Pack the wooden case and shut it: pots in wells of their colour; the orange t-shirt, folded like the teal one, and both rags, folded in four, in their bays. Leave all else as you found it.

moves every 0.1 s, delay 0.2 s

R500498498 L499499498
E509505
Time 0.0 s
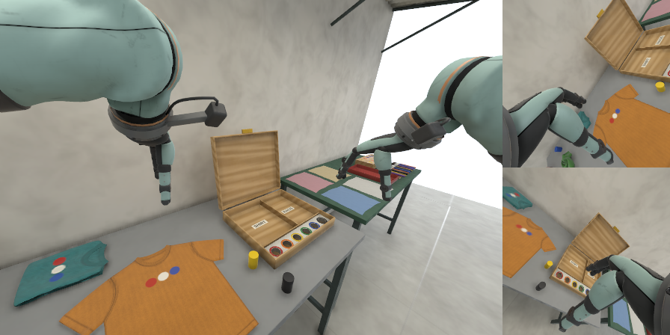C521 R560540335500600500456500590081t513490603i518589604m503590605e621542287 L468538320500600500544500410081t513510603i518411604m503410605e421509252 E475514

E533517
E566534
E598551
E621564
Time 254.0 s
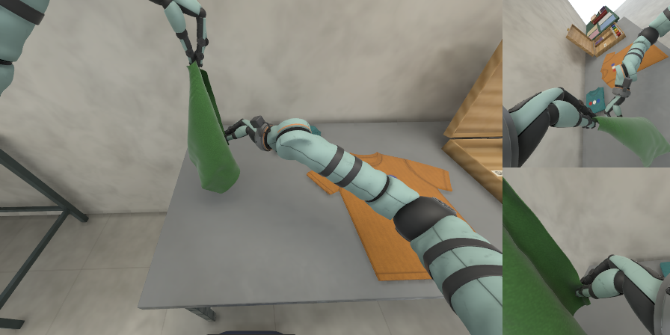C546 R483579351409542495495500600000t512534606i518541605m503541606e584582292 L476529343500600500414500449000t511463605i519454606m503459604e415528291 E500535

hold
hold
hold
hold
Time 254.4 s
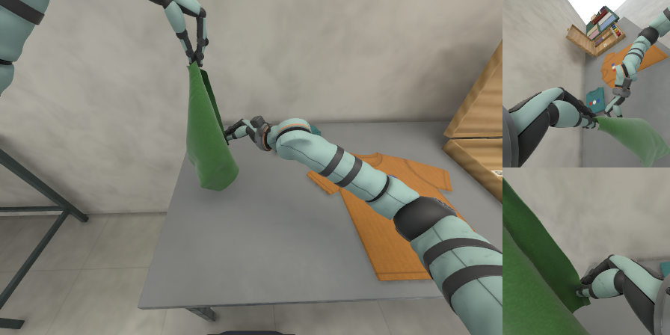C546 R483579351409542495495500600000t512534606i518541605m503541606e584582292 L476529343500600500414500449000t511463605i519454606m503459604e415528291 E500535

hold
hold
hold
hold
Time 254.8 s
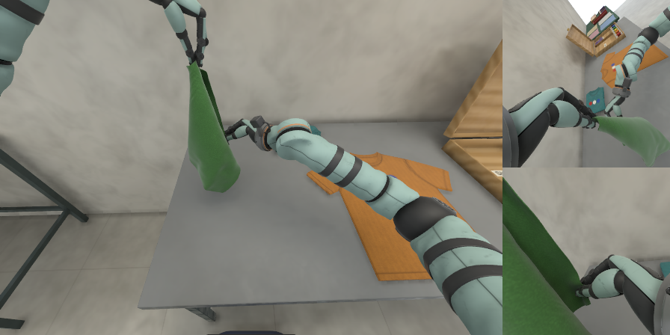C546 R483579351409542495495500600000t512534606i518541605m503541606e584582292 L476529343500600500414500449000t511463605i519454606m503459604e415528291 E500535

hold
hold
hold
hold
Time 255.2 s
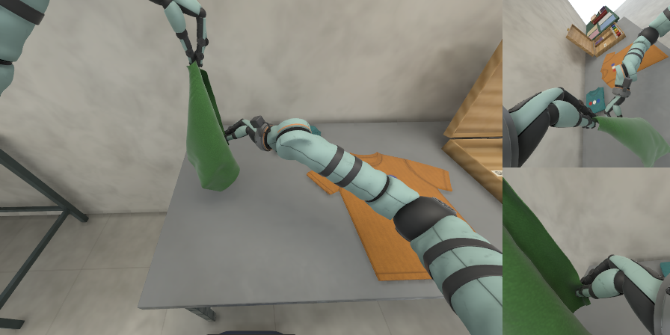C546 R483579351409542495495500600000t512534606i518541605m503541606e584582292 L476529343500600500414500449000t511463605i519454606m503459604e415528291 E500535

hold
hold
hold
hold
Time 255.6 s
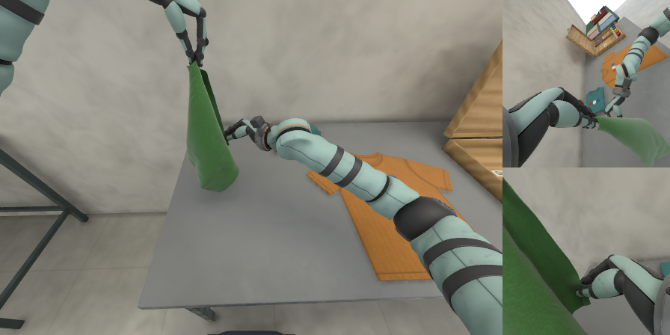C546 R483579351409542495495500600000t512534606i518541605m503541606e584582292 L476529343500600500414500449000t511463605i519454606m503459604e415528291 E500535

hold
hold
hold
hold
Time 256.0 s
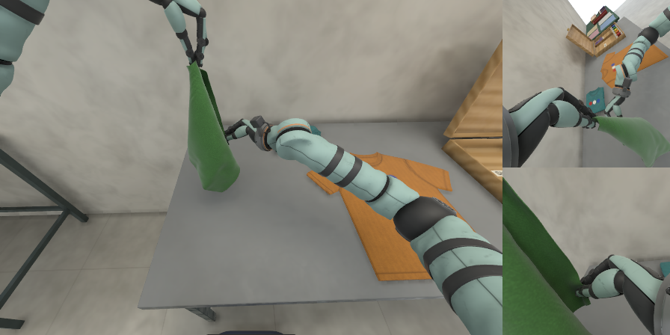C546 R483579351409542495495500600000t512534606i518541605m503541606e584582292 L476529343500600500414500449000t511463605i519454606m503459604e415528291 E500535

hold
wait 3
R503499498500501498500 L500500498500501500500
R507499497501501496500 L500502497500502500500
R511500496501500493500 L500505497500503500500
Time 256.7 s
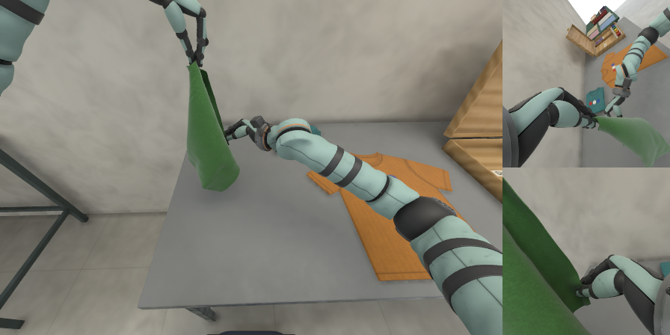C546 R483579351409542495495500600000t512534606i518541605m503541606e584582292 L476529343500600500414500449000t511463605i519454606m503459604e415528291 E500535

R514500496500500491500 L499507496500504500500
R517500495500500489500 L499508496500505500500
R519499494500500488500 L499509496500505500500
R519497494500500488500 L499509496500505500500
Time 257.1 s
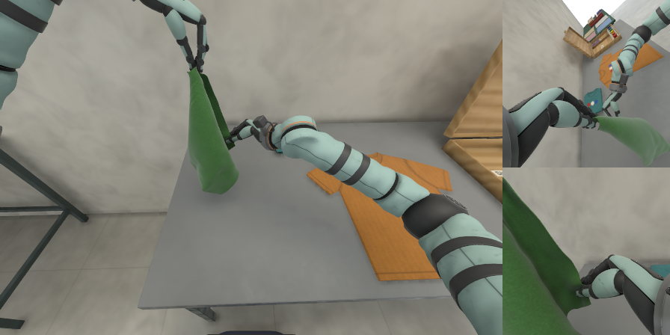C546 R488580350414551497496500600000t512534606i518542605m503541606e588578292 L476531342500600500412500453000t511463605i519454606m503459604e414530291 E500535

R520496494500500488500 L499509496500505500500
R520494494500500488500 L499509496499505500500
R519494494500500488500 L499509496499505500500
R519492494500500488500 L499509496500505500500
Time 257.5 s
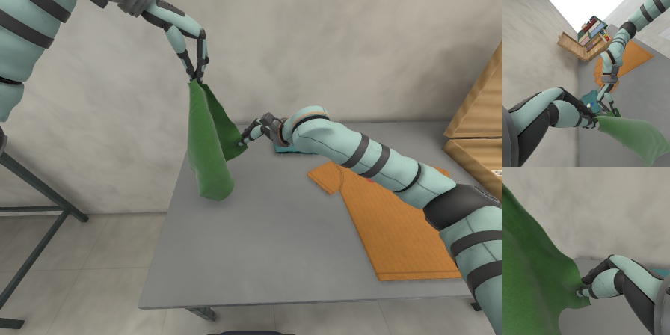C546 R497580349425566497496500600000t512534606i518542605m503541606e594571292 L475536341500600500408500460000t511463605i519454606m503459605e412534291 E500535

R518490493500500489500 L499508496500505500500
R518489493500500489500 L499508496500504500500
R518488493500500489500 L499508496500504500500
R516487493500501489500 L498509496500505500500
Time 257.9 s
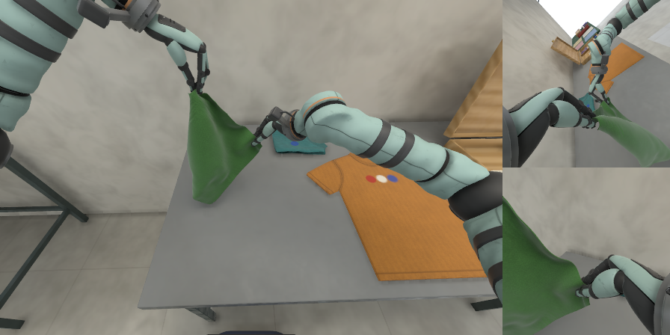C546 R505578346437578498497500600000t512534606i518542605m503541606e599563292 L475541340500600500406500467000t511463605i519454606m503459605e411537291 E500535

R515486493500501488500 L498509496500505500500
R514484492500500488500 L499509496500505500500
R512483492500500488500 L499509496500505500500
R511484492500500488500 L499509496500505500500
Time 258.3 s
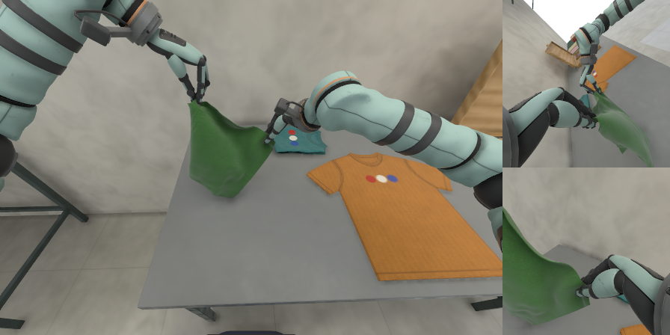C546 R513573344452587499498500600000t512534606i518542605m503541606e602553291 L474545339500600500404500474000t511463605i519454606m503459605e409541291 E500535

R509485492500500488500 L498510496500505500500
R507484492500500487500 L498509496500505500500
R505484492500500487500 L498509496500505500500
R504486493500501488500 L499510496500506500500
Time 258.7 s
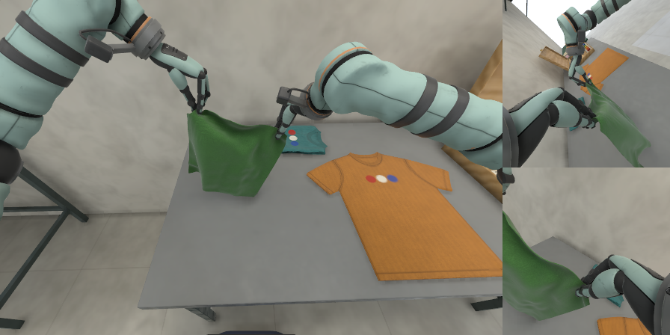C546 R519567341468595499498500600000t512534606i518542605m503541605e602543291 L473550338500600500402500481000t511463605i519454606m503459605e408544291 E500535

R503487493500501488500 L499510496500506500500
R501489493500500488500 L499508496500505500500
R500490493500500489500 L499507496500504500500
R500492495500500492500 L499506497500503500500
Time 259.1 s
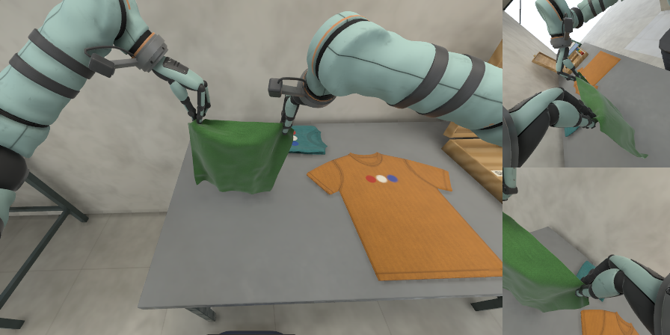C546 R522561338487599500499500600000t512534606i518542605m503541605e598534292 L473555336500600500401500490000t511463605i519454606m503459605e408548290 E500535

R501494496500500495500 L499503498500502500500
hold
hold
L501499498
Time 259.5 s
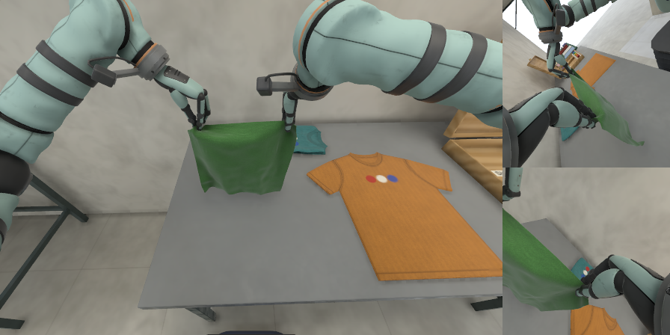C546 R522558336499600500499500600000t512534606i518542605m503541605e594528292 L472558336500600500400500495000t511463605i519454606m503459605e407550290 E500535

hold
hold
hold
hold
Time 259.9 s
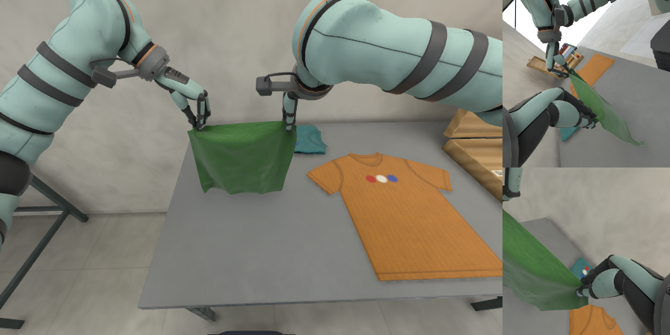C546 R522558336500600500499500600000t512534606i518542605m503541605e594528292 L472558335500600500400500495000t511463605i519454606m503459605e407550290 E500535

L500498499
hold
hold
hold
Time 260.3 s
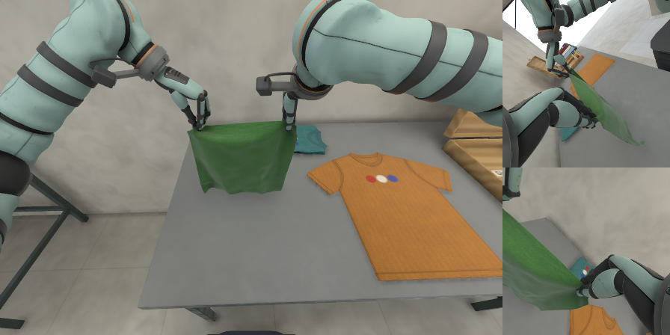C546 R522558336500600500499500600000t512534606i518542605m503541605e594528292 L472558335500600500400500495000t511463605i519454606m503459605e407550290 E500535

hold
hold
hold
hold
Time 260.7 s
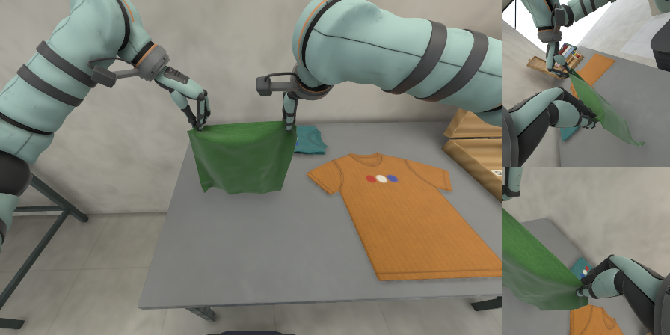C546 R522558336500600500499500600000t512534606i518542605m503541605e594528292 L472558335500600500400500495000t511463605i519454606m503459605e407550290 E500535

Re498497500
Re500487496
Re499480493
Re498478492 Le504503501
R500500498 L500501498
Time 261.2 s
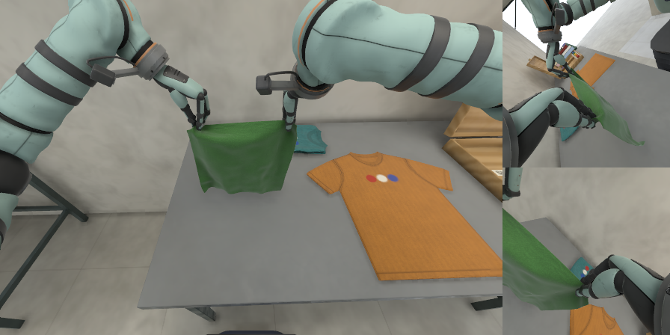C547 R522558336500600500499500600000t512534606i518542605m503541605e594524291 L472558335500600500400500495000t511463605i519454606m503459605e407550290 E500535

R500503498e499497499 L500505498
R500506499 L500506499
R501509498 L500508498
R501510496 L500510496
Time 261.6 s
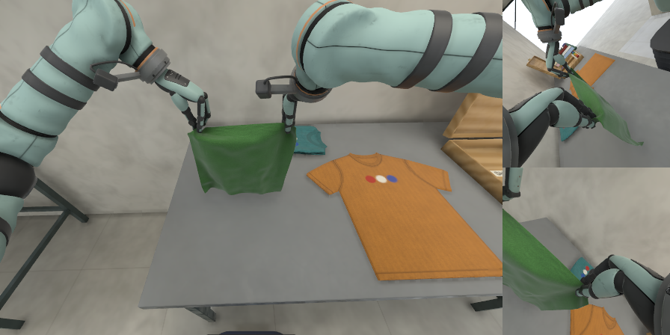C546 R522559336500600500499500600000t512534606i518542605m503541605e594519289 L472559336500600500400500495000t511463605i519454606m503459605e407552291 E500535

R500510494 L500511494
R500509493 L500509492
R500508490 L500508490
R500507488 L500508489
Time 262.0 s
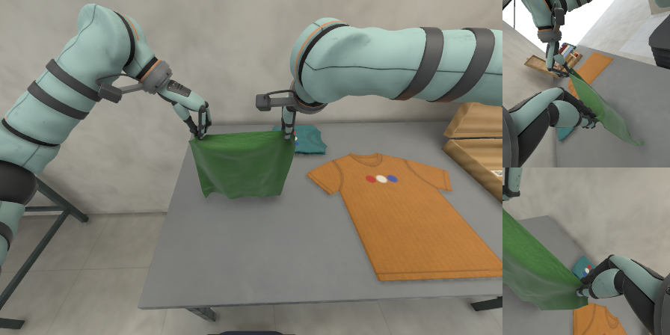C546 R522564335500600500499500600000t512534606i518542605m503541605e595520289 L472564334500600500400500495000t511463605i519454606m503459605e406556289 E500535

R501506487 L500507487
R501506487 L500506486
R500506486 L500505486
R500506486 L500506486
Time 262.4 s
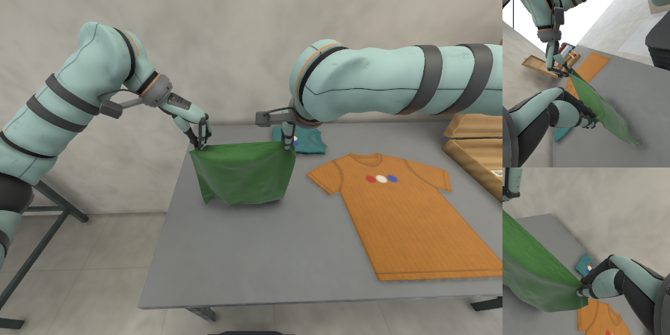C546 R522568331500600500499500600000t512534606i518542605m503541605e596521289 L472569330500600500400500495000t511463605i519454606m503459605e403559287 E500535

R500507486 L500507486
R500509486 L500509487
R501510487 L500510487
R501510488 L500510487
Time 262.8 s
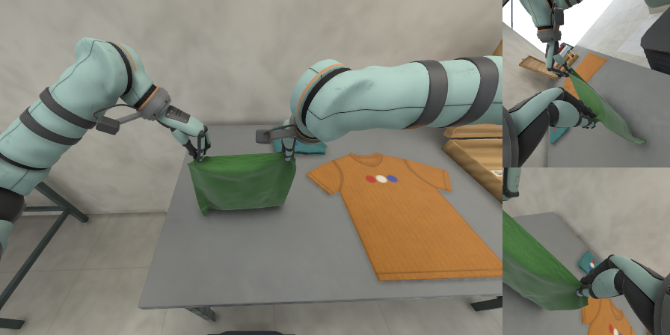C546 R522572325500600500499500600000t512534606i518542605m503541605e597521288 L472572324500600500400500495000t511463605i519454606m503459605e400562284 E500535

R500510487 L501510487
R500511487 L501511487
R501511487 L500511488
R501511487 L500510488
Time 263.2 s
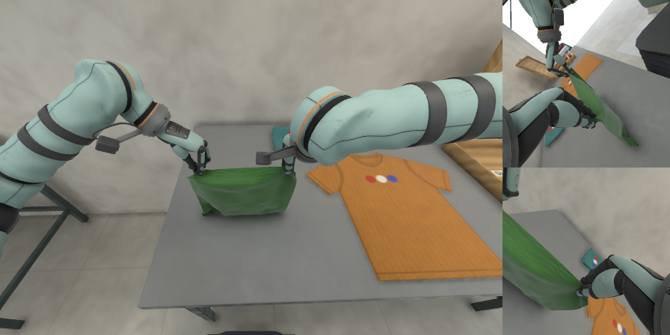C546 R523576320500600500499500600000t512534606i518542605m503541605e597522289 L472576319500600500400500495000t511463605i519454606m503459605e397565281 E500535

R500511487 L500511487
R500510487 L500511487
R500510488 L500510487e498512494
R500511487 L501510487
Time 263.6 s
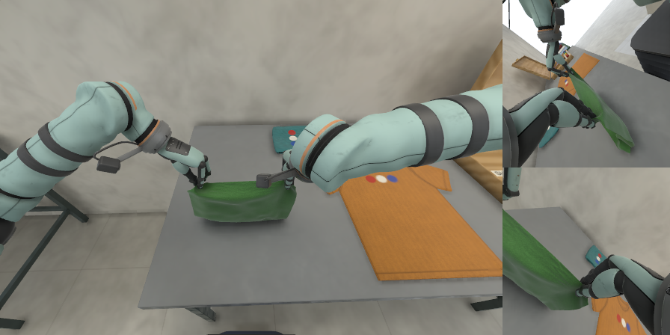C546 R523583314500600500499500600000t512534606i518542605m503541605e597524290 L472583314500600500400500495000t511463605i519454606m503459605e394569278 E500535

R501511487 L501511487
R501511487 L500511487
R500511487 L500511488
R500510488 L500511488
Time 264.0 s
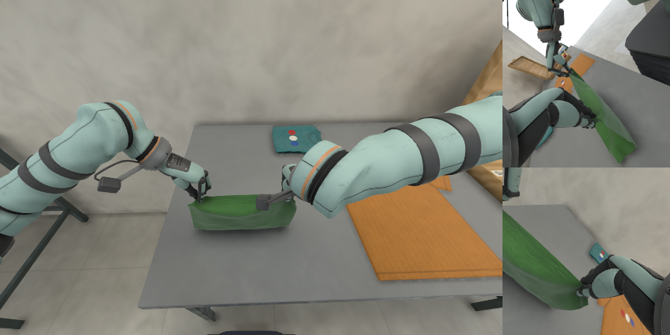C546 R523588309500600500499500600000t512534606i518542605m503541605e596525291 L473588308500600500400500495000t511463605i519454606m503459605e393573275 E500535

R500511487 L500511487
R500511487 L500510487
R501510488 L500510488
R501510488 L501510488
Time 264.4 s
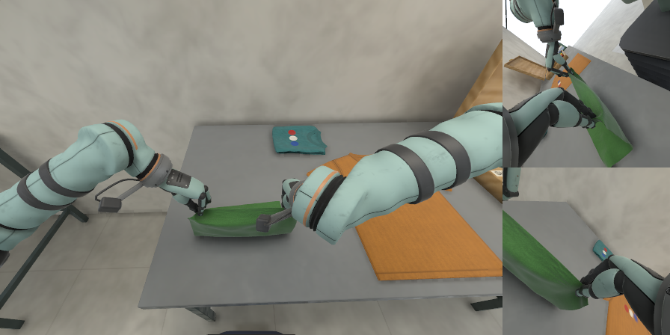C546 R523593305500600500499500600000t512534606i518542605m503541605e593527293 L472593304500600500400500495000t511463605i519454606m503459605e391577271 E500535

R500509488 L501509489
R492509486499498501500e474475502 L500507490
R491509487e444425489 L500505493
R504502497500501499500e439412472 L500503495
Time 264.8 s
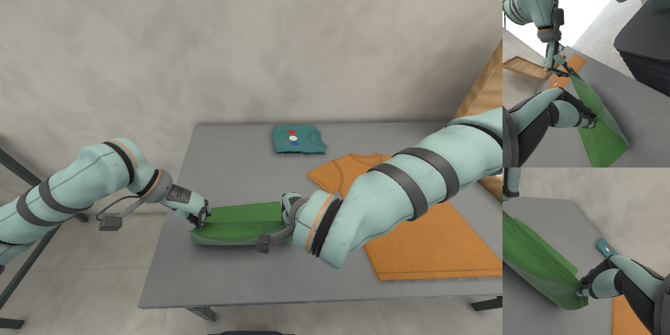C546 R523599299500600500499500600000t512534606i518542605m503541605e591530294 L473599298500600500400500495000t511463605i519454606m503459605e389580267 E500535

R509495503500502498500e467449475 L499500496
hold
hold
hold
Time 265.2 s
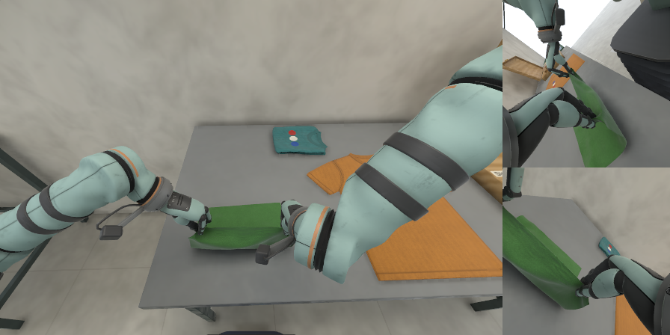C546 R523601297500600500498500600000t512534606i518542605m503541605e571502287 L473601296500600500400500495000t511463605i519454606m503459605e390582266 E500535

R501499499
hold
hold
hold
